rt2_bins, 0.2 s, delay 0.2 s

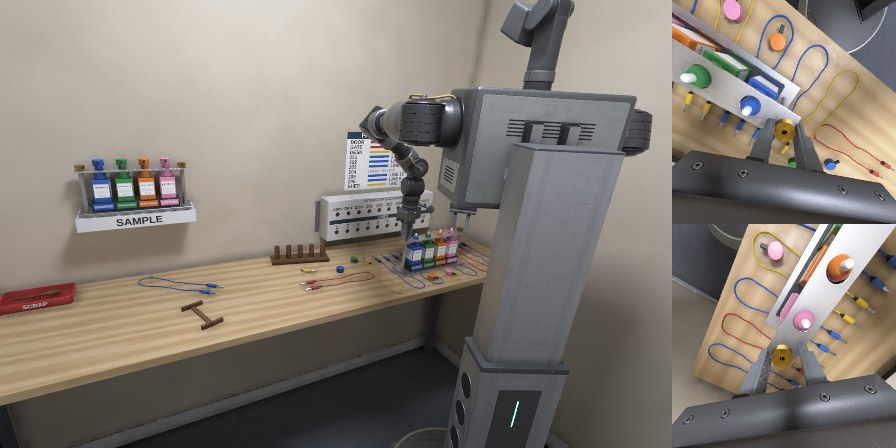R 644 -118 963, -1 0 -100, 33 94 0, 38. L 514 149 962, 0 0 -100, -72 70 0, 27. Base. Camera -852 495 1477, 94 -4 -33, -2 -100 5

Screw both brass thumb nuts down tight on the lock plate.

0 128 128 128 128 128 128 167 128 128 128 128 128 128 168 128 128 128
